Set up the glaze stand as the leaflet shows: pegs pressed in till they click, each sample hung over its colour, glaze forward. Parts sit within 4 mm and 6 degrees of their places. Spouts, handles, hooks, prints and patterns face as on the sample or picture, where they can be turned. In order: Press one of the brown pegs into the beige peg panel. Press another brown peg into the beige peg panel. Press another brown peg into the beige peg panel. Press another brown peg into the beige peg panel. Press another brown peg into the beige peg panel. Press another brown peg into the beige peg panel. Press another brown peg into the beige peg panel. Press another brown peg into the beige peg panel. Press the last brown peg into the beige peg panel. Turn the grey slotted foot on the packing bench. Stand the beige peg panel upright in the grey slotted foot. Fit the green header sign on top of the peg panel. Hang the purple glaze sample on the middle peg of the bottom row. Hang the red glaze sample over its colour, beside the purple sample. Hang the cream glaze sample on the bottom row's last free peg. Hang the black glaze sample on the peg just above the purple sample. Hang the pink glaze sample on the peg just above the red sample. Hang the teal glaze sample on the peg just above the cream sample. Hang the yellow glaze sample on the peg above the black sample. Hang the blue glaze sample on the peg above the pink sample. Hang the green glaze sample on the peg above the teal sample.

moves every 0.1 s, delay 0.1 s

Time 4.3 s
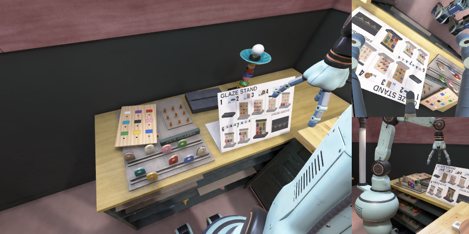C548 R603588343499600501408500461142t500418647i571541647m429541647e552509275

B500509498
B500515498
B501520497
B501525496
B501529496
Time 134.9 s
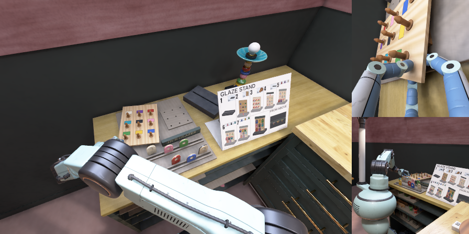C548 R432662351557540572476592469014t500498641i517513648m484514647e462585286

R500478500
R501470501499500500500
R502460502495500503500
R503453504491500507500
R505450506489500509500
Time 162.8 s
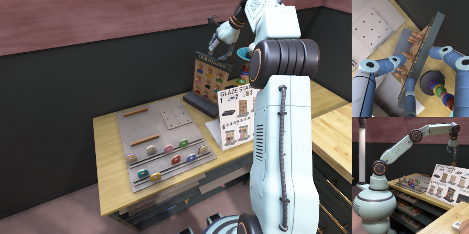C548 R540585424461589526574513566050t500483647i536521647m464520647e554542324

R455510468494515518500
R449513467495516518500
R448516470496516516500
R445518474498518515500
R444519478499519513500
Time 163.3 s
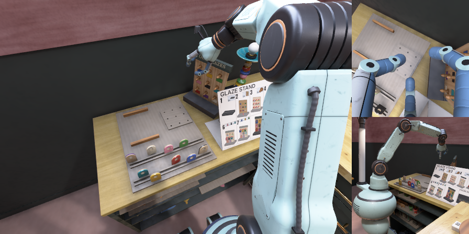C548 R513591408444576533581543540050t500483647i536521647m464520647e546523305

R444521480499520511500
R443524480500522509500
R444526480501524505500
R447528479501524502500
R454529475500524499500
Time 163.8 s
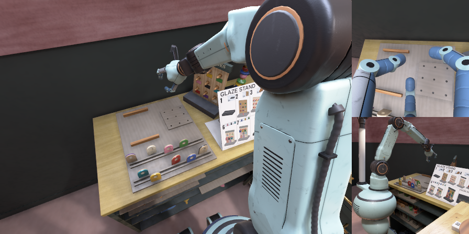C548 R483603397450567555582556506050t500483647i536521647m464520647e536516292

R461531470498524497500
R472529463496523495500
R481531456494523493500
R488531450491523491500
R491528450490522492500
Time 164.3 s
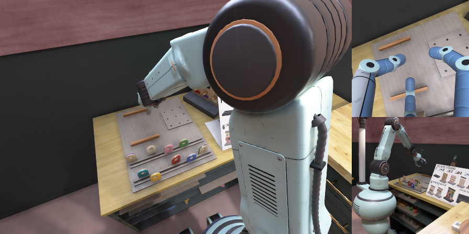C548 R468620377484574565581548466050t500483647i536521647m464520647e523517288

R491527450488522494500
R489525452487521496500
R483523457485520500500
R477521462485520503500
R472520465484519505500
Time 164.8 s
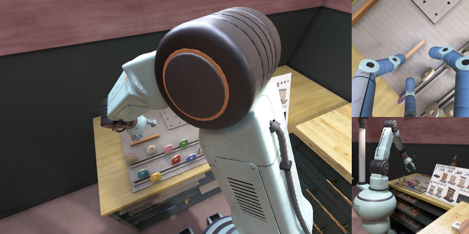C548 R462634350512588546562529427050t500483647i536521647m464520647e510521286

R468519465484518506500
R469517468485516506500
R473516472487513505500
R483517484491508503500
R493518497496503502500
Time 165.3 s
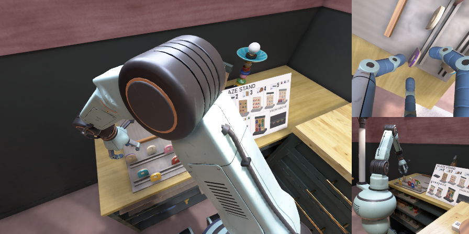C548 R447644331514598518536512408050t500483647i536521647m464520647e499529288

R498512502
hold
R500500501
hold
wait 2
R500500501
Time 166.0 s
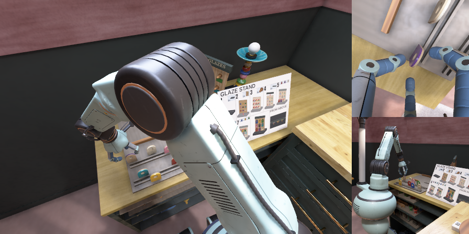C548 R446648332512598515535510407050t500483647i536521647m464520647e496532290

hold
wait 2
R502506500512499503500
R503512499524497507500
R502513496522496508500
R500513497513497506500
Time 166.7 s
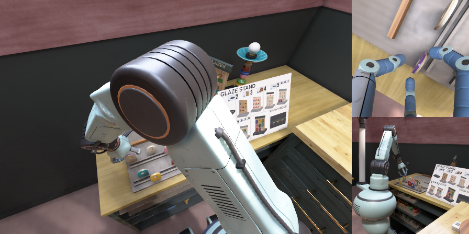C548 R446651332506593536536531412050t500483647i536521647m464520647e497530287

R499513501
R499511502
R500507501501500500500
R501504500
R501503500
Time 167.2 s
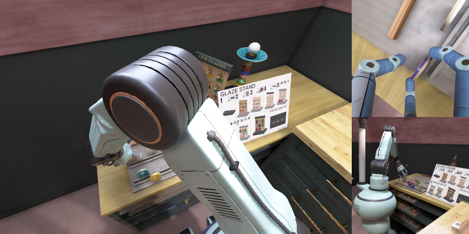C548 R446656333502590544536540416050t500483647i536521647m464520647e494531286

hold
hold
hold
Ri493496500m507496500
Ri496497501m505498501
Ri496497501m505498501
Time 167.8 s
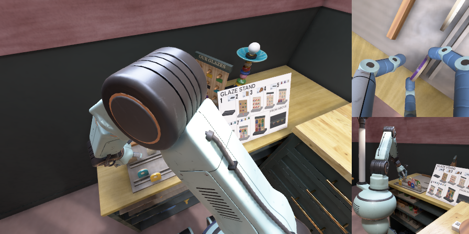C548 R446657333502590544536540416046t500483647i533519647m467519647e494532286

Ri495497501m505497501
Ri494497500m506497500
Ri494497500m506496500
Ri493497500m507497500
Ri492498499m507498499
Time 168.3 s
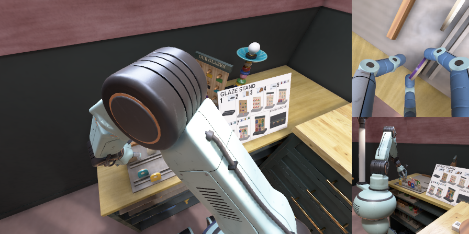C548 R446657333502590544536540416040t500483647i530516649m471515649e494532286

hold
Rm507500499
hold
hold
R499497500
R499493500
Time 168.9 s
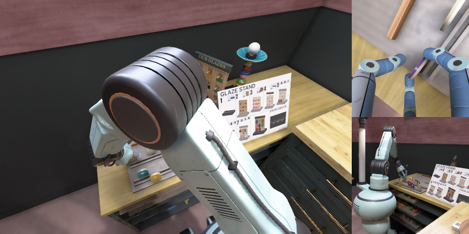C548 R446657333502590544536540416039t500483647i529515649m471515649e494532286

R499488500
R500484500
R500478500
R500477502499499500500
R504478510499494497500
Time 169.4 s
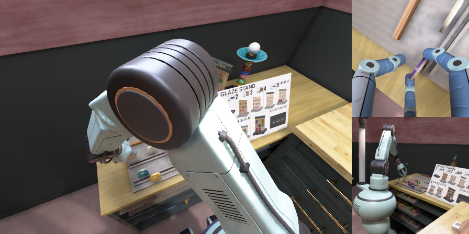C548 R446650333502590544536540416039t500483647i529515649m471516650e497528284

R509484520499489493500
R514492529498484490500
R517500535497480488500
R520503537497479488500
R522504536497478488500
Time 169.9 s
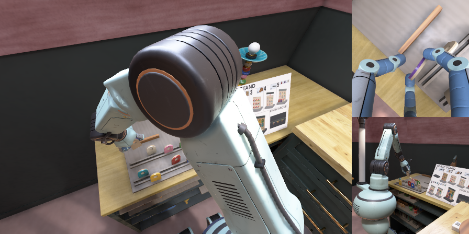C548 R452643344504591541560530426039t500483647i529515649m471516650e503526288

R523504536497477488500
R524504536497478488500
R527503537497477488500
R528504535497477489500
R530504535497477489500
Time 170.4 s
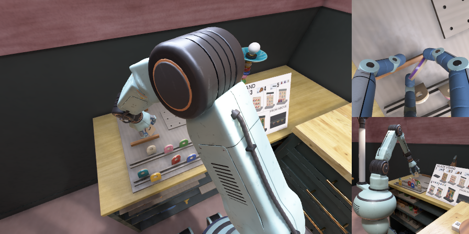C548 R465645364508592538589510456039t500483647i529515649m471516650e507529297

R530503534497477490500
R532503534497477490500
R534503533497477489500
R536503532498477489500
R539503533498477490500
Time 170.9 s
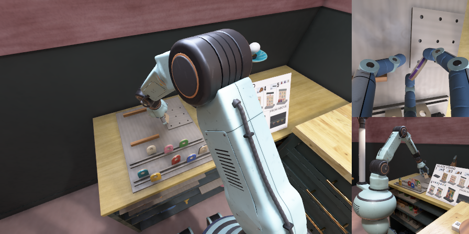C548 R481647383510593536599490498039t500483647i528515649m471516650e513533307

R541502532497477490500
R542501530497477489500
R543501530498476489500
R545501529498476489500
R547501528498477489500
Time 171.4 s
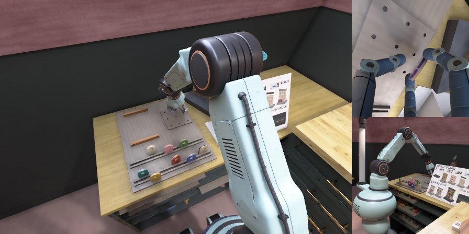C548 R504649400512593536588473540039t500483647i528515649m471516650e522537315

R548501526498478489500
R545501524498481490500
R538501521499485493500
R529504518500491496500
R519505515500496498500
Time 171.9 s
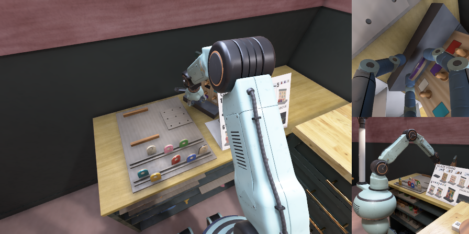C548 R528649414514592538561462570039t500483647i528515649m471516650e532541322

R509504509
hold
hold
hold
hold
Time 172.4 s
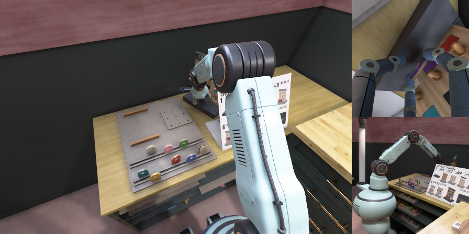C548 R533651418514591538558461572039t500483647i528515649m471516650e534544324

R504500505505502497500
R507500509508503495500
R507500509507502496500
R507500508505502497500
R506501506508503494500
